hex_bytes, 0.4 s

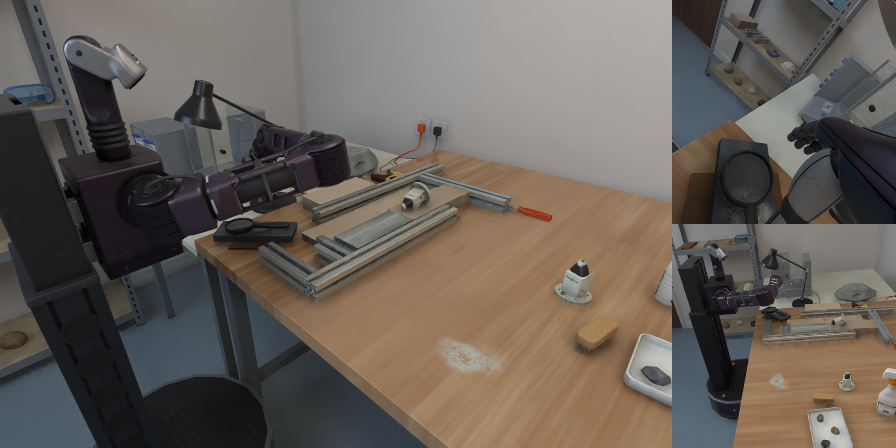R -262 423 996, -8 99 -7, -78 -2 63, 81, tips 13 -17 100, 18 95 101, 3 96 102, -11 96 99, -23 89 85. Camera 552, -1 46 89, 100 3 0

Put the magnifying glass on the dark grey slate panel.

7E372F6B7800800800000800800800800800800800800800800800800800800800
